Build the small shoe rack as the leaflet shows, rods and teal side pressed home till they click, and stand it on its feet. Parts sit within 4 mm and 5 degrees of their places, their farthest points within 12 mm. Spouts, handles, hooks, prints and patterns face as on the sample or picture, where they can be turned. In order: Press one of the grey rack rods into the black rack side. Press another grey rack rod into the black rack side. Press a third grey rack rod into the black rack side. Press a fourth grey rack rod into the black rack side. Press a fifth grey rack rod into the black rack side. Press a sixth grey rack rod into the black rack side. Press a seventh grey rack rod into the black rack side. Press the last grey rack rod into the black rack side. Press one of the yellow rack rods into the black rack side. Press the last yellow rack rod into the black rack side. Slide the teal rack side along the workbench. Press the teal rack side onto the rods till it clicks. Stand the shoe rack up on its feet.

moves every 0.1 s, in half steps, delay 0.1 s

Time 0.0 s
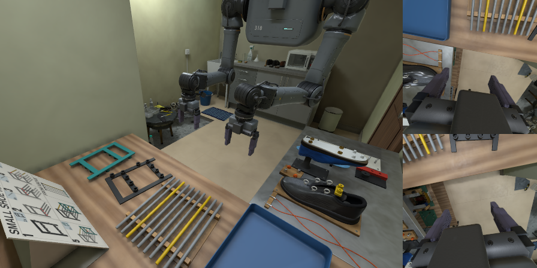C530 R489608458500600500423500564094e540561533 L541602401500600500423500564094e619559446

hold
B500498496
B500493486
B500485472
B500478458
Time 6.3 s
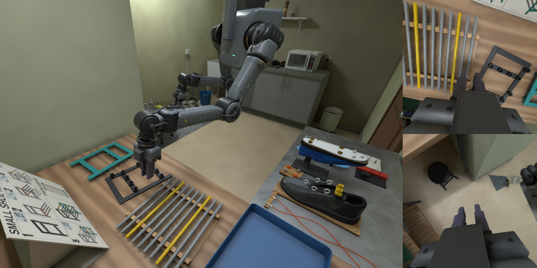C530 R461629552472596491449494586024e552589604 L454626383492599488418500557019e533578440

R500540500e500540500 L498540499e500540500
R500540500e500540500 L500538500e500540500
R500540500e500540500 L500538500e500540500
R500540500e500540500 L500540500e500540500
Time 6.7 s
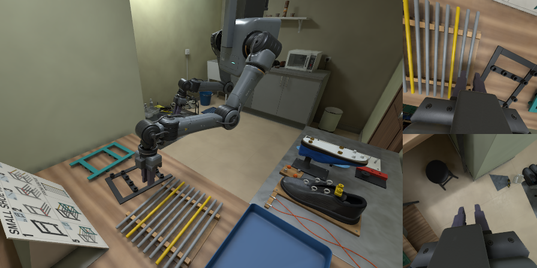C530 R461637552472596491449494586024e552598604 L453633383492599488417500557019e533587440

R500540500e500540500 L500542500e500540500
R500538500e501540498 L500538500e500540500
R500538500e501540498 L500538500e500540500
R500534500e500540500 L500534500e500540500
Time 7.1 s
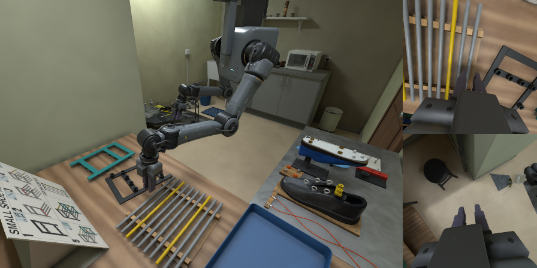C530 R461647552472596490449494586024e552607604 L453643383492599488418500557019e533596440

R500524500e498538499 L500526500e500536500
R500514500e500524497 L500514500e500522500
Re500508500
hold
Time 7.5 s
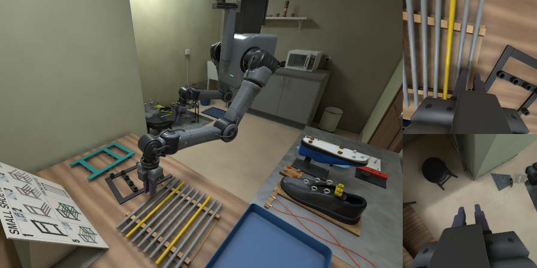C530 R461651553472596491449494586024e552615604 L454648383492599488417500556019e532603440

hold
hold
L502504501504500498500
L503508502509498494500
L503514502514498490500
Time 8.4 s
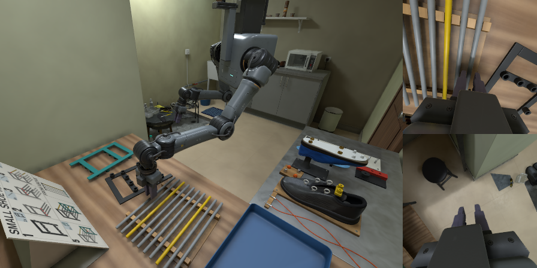C530 R461651552472596490449494586024e552615604 L454653383500600499417500556019e527599438

L500522500
L498510499
hold
hold
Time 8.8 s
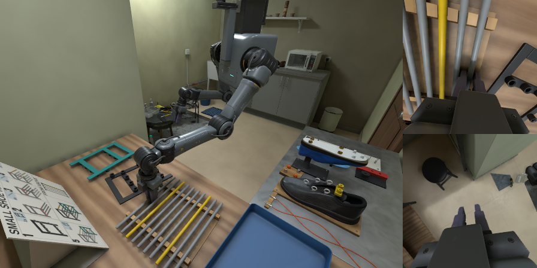C530 R461651552472596491449494586024e552615604 L454658384500600501417500556019e527598438

L500500500500500500481
hold
hold
hold
hold
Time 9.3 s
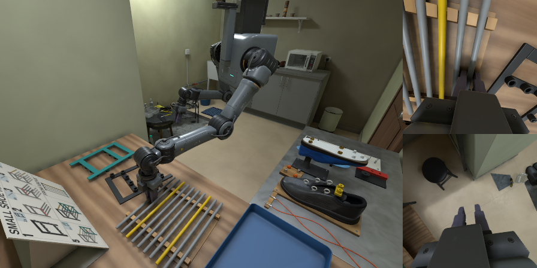C530 R461651552472596491449494586024e552615604 L454658384500600501417500556014e527598438

hold
L500500500499500502500
L500492500496500502500
L498480503495500504500
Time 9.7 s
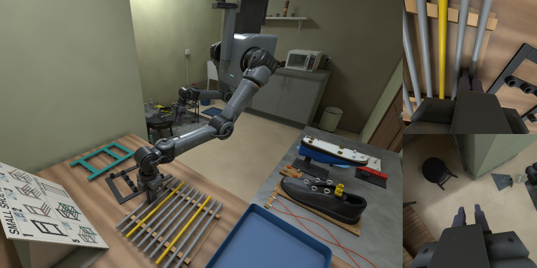C530 R461651552472596491449494586024e552615604 L455658384499600500417500556010e527599438

L490464510490504510500
L483452520486508517500
R500500500 L478446534482510522500
L475446541480512525500
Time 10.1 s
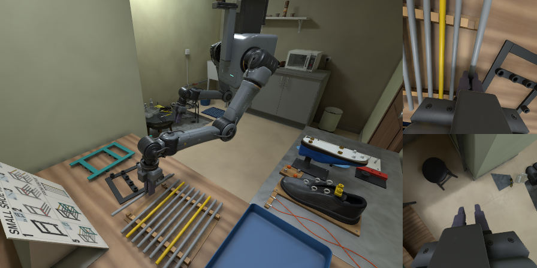C530 R461651552472596491449494586024e552615604 L452649387489599491420497559010e531603441

L475446546480514528500
L473446547480514528500
L476448547480514528500
L477452545480514528500
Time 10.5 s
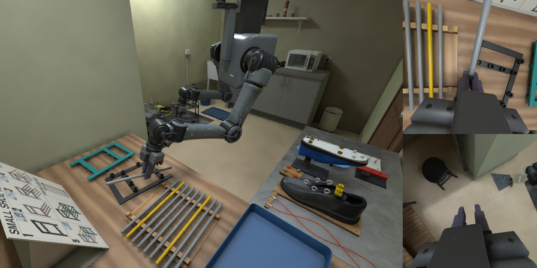C530 R461651552472596491449494586024e552615604 L446637397468592477428491568010e540610449

L479458546482516529500
L480462545482516529500
L481464543482514529500
L483466544482516529500
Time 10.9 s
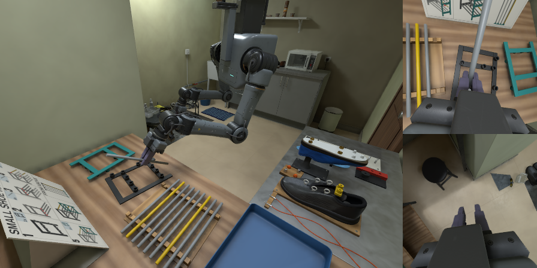C530 R461651552472596491449494586024e552615604 L441628407446579470438487578010e549614455

L483470544482516529500e547512517
L483472544483516530500e545510513
L486474544483518530500
L487476542485518528500
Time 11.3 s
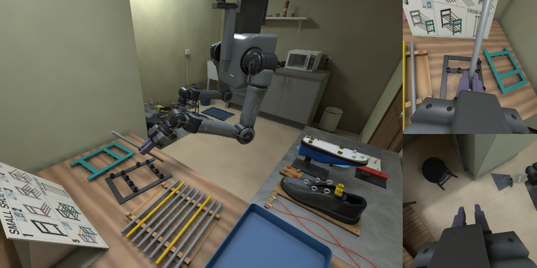C530 R461651552472596491449494586024e552615604 L438621416429562468450486585010e559617458

L487476545485518528500
L489476543485520528500
L490478542486520530500
L491480540486520530500
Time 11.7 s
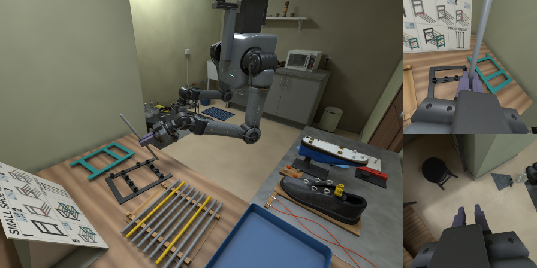C530 R461651552472596491449494586024e552615604 L435615427411538474468489594010e568618461

L491486543486520530500
L491490543487520528500
L494494540486520527500
L493500537487520525500
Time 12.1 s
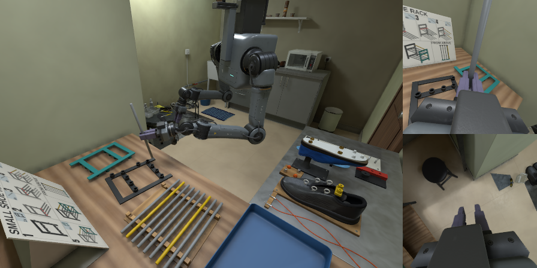C530 R461651552472596491449494586024e552615604 L433612436402515486485494599010e574618460

L492510531490518520500
L492518521494514515500
L493518513496508509500
L495514504
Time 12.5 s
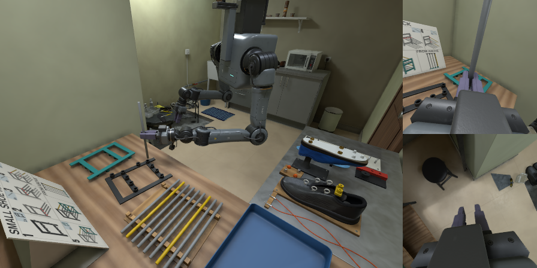C530 R461651552472596491449494586024e552615604 L431615443400501497497499600010e576618458

L497508500
hold
hold
L500506500
L500514500
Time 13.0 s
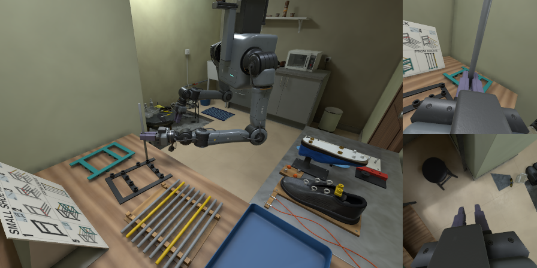C530 R461651552472596491449494586024e552615604 L431617443400500497497500600010e575618457

L500524500
L500528500
L502530501
L503528502
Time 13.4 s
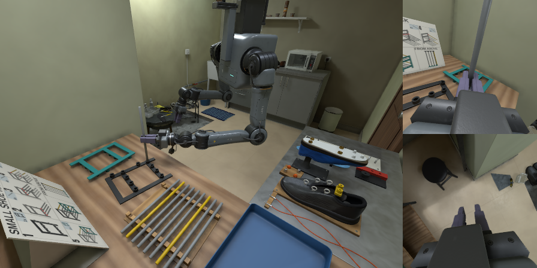C530 R461651552472596491449494586024e552615604 L431621443400500497497500600010e575618458

L505530503
L507532505
L507526505
hold
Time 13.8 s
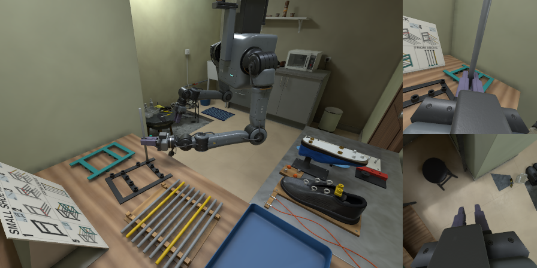C530 R460651552472596490449494586024e552615604 L431624443400498497497500600011e575618458

hold
L503510502501500496510
L500504500501500496516
L497502500
hold
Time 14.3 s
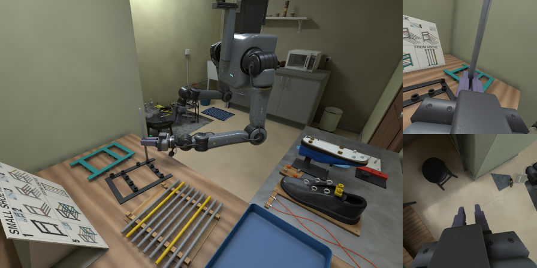C530 R461651552472596491449494586024e552615604 L431625443400499497497500600014e575618458

L500498500
L503498500
L513498499
L524496500
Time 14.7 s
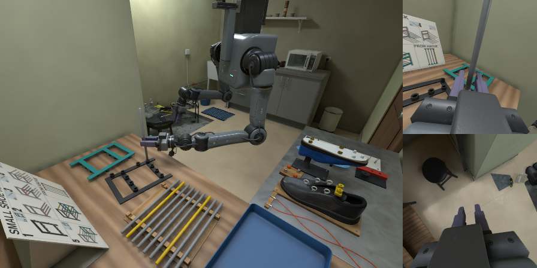C530 R461651552472596491449494586024e552615604 L431624443400500497497500600026e575618458

L541494497501500498500
L550496492503498495500
L545502478507492487500
L532508466508488481500
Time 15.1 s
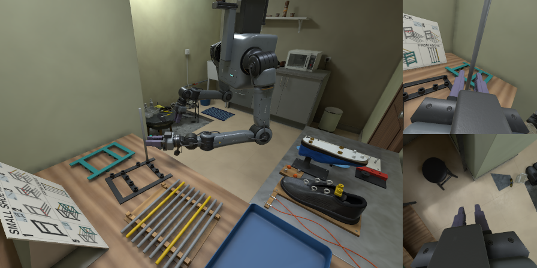C530 R461651552472596490449494586024e552615604 L439624442400502497497499600026e583617458

L517512458511486478500
L511518451513482475492
L508520451513482472500
L508522451513482472500
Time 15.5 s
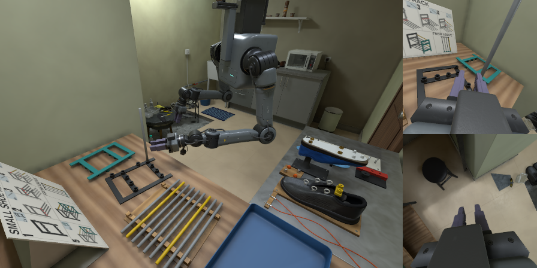C530 R461651552472596490449494586024e552615604 L444626433403519486484492598026e586617459

L508522451514482473500
L508520451515482472500
L507520453515482472500
L507520453514482473500
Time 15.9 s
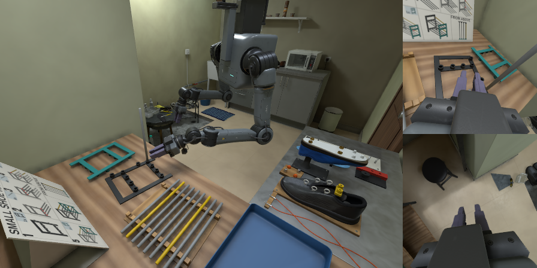C530 R461651552472596491449494586024e552615604 L446631424410539478471486595018e582617458

L509522453514482473500
L511522451514482473500
L511520451514482473500
L512520452514484473500
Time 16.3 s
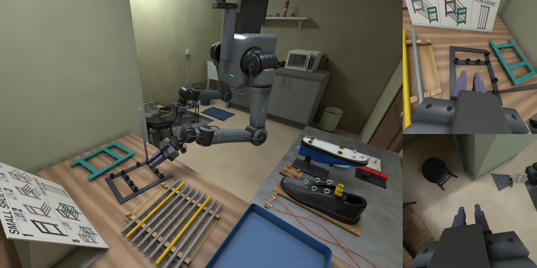C530 R461651552472596491449494586024e552615604 L449636412426561471453484587018e574618455

L512520452515484472500
L513518455515484472500
L513516455515484472500
L515516454515482472500
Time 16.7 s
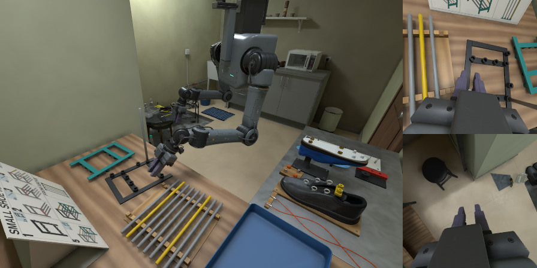C530 R461651552472596491449494586024e552615604 L451640401445578472439485578018e561617454

L517516453515484472500
L517514453517484473500
L515514454516484474500
L517516456514484473500
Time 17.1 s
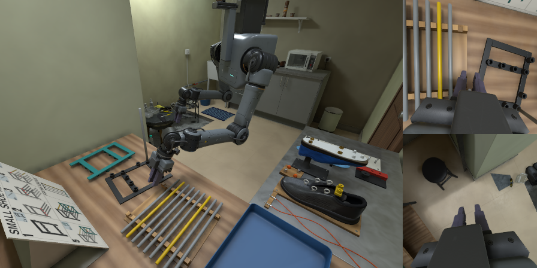C530 R461651552472596491449494586024e552615604 L455644391466591477427490568018e548613450

L519516457516486474500
L516514460515486476500
L513510472510490483500
L509506484505494489500
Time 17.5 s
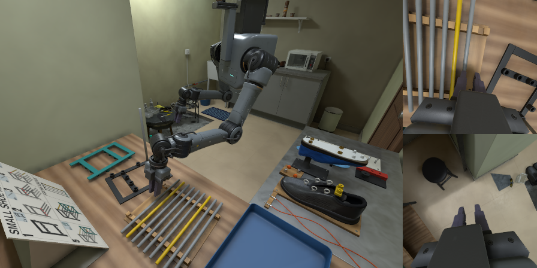C530 R461651552472596490449494586024e552615604 L459647381487598486419497558018e538606441

L505504493503496495500
hold
L500500500
hold
